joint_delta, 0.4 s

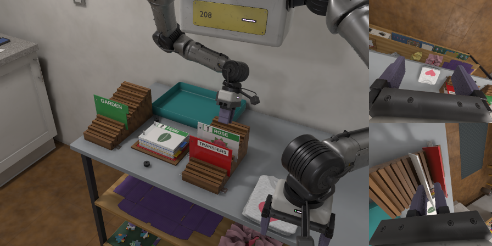R joints -40 17 -69 118 -55 -79 -9, -6 -12 223, 42 -1 -91, 89 -18 42, 18. L joints 50 45 -56 95 63 -95 41, 536 289 386, 0 0 -100, 0 -100 0, 94. Torso joints 653. Base. Camera 1016 275 943, -75 -33 -57, -40 92 0

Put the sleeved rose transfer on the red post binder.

R547413562459718431368500 L500500500500501499500500 B500500500
